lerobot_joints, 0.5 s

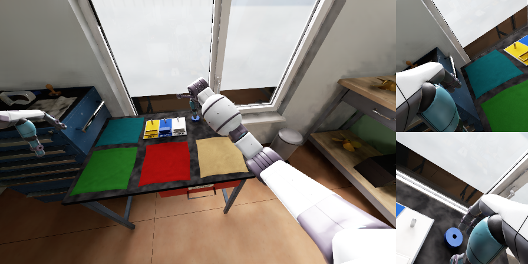R joints 71 16 -33 82 14 -85 37, 902 -115 901, -1 0 -100, 99 -15 -1, 54, tips 21 21 153, 30 95 155, 6 95 154. L joints 39 64 2 112 59 -80 19, 659 508 1032, 0 0 -100, -100 0 0, 119, tips 21 13 152, 30 -130 154, 6 -130 154. Torso joints 465. Base. Head -10 45. Camera 204 -14 1426, 70 -12 -71, -17 -99 0
{"right_j1.pos": 71.2, "right_j2.pos": 15.7, "right_j3.pos": -33.4, "right_j4.pos": 82.2, "right_j5.pos": 14.3, "right_j6.pos": -85.3, "right_j7.pos": 36.8, "right_grip.pos": 45, "right_thumb_x.pos": 21.5, "right_thumb_y.pos": 20.6, "right_thumb_z.pos": 153.3, "right_index_x.pos": 30.1, "right_index_y.pos": 95.0, "right_index_z.pos": 154.7, "right_middle_x.pos": 5.6, "right_middle_y.pos": 94.9, "right_middle_z.pos": 154.4, "left_j1.pos": 39.4, "left_j2.pos": 64.5, "left_j3.pos": 1.8, "left_j4.pos": 112.1, "left_j5.pos": 59.3, "left_j6.pos": -79.9, "left_j7.pos": 19.4, "left_grip.pos": 100, "left_thumb_x.pos": 21.4, "left_thumb_y.pos": 13.5, "left_thumb_z.pos": 151.9, "left_index_x.pos": 29.9, "left_index_y.pos": -129.6, "left_index_z.pos": 153.6, "left_middle_x.pos": 5.8, "left_middle_y.pos": -130.1, "left_middle_z.pos": 154.5, "t1.pos": 464.8, "forward.pos": 0.0, "left.pos": 0.0, "turn_left.pos": 0.0, "pan.pos": -9.9, "tilt.pos": 45.1}

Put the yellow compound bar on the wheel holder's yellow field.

{"right_j1.pos": 71.2, "right_j2.pos": 20.0, "right_j3.pos": -29.3, "right_j4.pos": 78.2, "right_j5.pos": 16.3, "right_j6.pos": -81.5, "right_j7.pos": 33.6, "right_grip.pos": 45, "right_thumb_x.pos": 21.5, "right_thumb_y.pos": 20.4, "right_thumb_z.pos": 153.3, "right_index_x.pos": 30.1, "right_index_y.pos": 95.1, "right_index_z.pos": 154.7, "right_middle_x.pos": 5.5, "right_middle_y.pos": 94.7, "right_middle_z.pos": 154.4, "left_j1.pos": 39.5, "left_j2.pos": 64.5, "left_j3.pos": 1.7, "left_j4.pos": 112.1, "left_j5.pos": 59.3, "left_j6.pos": -79.9, "left_j7.pos": 19.3, "left_grip.pos": 100, "left_thumb_x.pos": 21.4, "left_thumb_y.pos": 13.5, "left_thumb_z.pos": 151.9, "left_index_x.pos": 29.9, "left_index_y.pos": -129.6, "left_index_z.pos": 153.6, "left_middle_x.pos": 5.8, "left_middle_y.pos": -130.1, "left_middle_z.pos": 154.5, "t1.pos": 464.7, "forward.pos": 0.0, "left.pos": 0.1, "turn_left.pos": 0.0, "pan.pos": -9.8, "tilt.pos": 45.0}
